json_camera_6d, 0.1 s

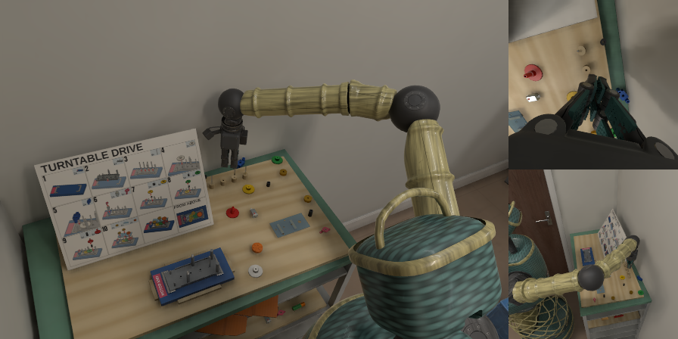R -79 -25 1359, -8 70 71, 9 -70 70, 2. Camera 1059, 8 -70 -71
{"arm": {"position": [-0.079, -0.025, 1.359], "rotation": [-0.993, -0.121, 0.001, 0.087, -0.705, 0.704], "gripper": 0.002}}

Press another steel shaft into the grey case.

{"arm": {"position": [-0.077, -0.046, 1.331], "rotation": [-0.993, -0.120, 0.002, 0.087, -0.705, 0.704], "gripper": 0.000}}
